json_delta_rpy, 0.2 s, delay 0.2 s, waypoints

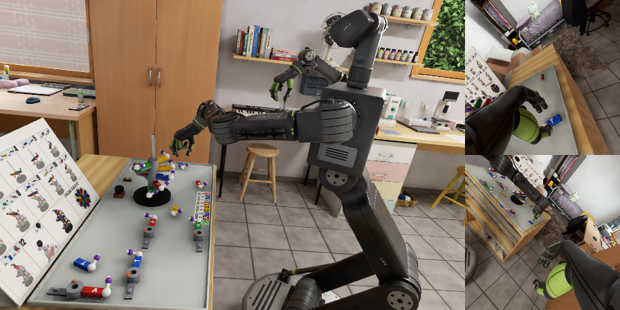R 359 -334 308, 0 0 -100, 71 70 0, 32, tips 15 23 124, 24 70 126, 6 70 125, -10 40 66, -21 39 60. L 624 57 70, 0 0 -100, -70 -71 0, 31, tips 15 -24 125, 24 -70 125, 6 -70 125, -10 -40 66, -21 -39 59. Base. Camera -49 1008 547, 39 -84 -37, -88 -46 11

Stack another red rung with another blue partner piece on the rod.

{"right": {"position": {"x": 0.3, "y": 0.7, "z": 0.2}, "grip": 0.34, "thumb": {"thumb_x": -0.1, "thumb_y": 0.0, "thumb_z": 0.0}, "index": {"index_x": 0.1, "index_y": 0.9, "index_z": 0.1}, "ring": {"ring_x": 0.0, "ring_y": 0.1, "ring_z": -0.4}, "little": {"little_x": 0.3, "little_y": 0.1, "little_z": -0.3}}, "left": {"position": {"x": -0.3, "y": 2.9, "z": -4.6}, "rotation": {"roll": -0.1, "pitch": -0.1, "yaw": 0.0}, "thumb": {"thumb_x": 0.1, "thumb_y": 0.2, "thumb_z": 0.0}, "index": {"index_x": 0.1, "index_y": 0.3, "index_z": 0.1}, "ring": {"ring_x": -0.1, "ring_y": -0.1, "ring_z": -0.2}, "little": {"little_x": 0.2, "little_y": -0.1, "little_z": -0.3}}, "base": {"forward": 0.0, "left": 0.1, "turn_left": 0.0}}
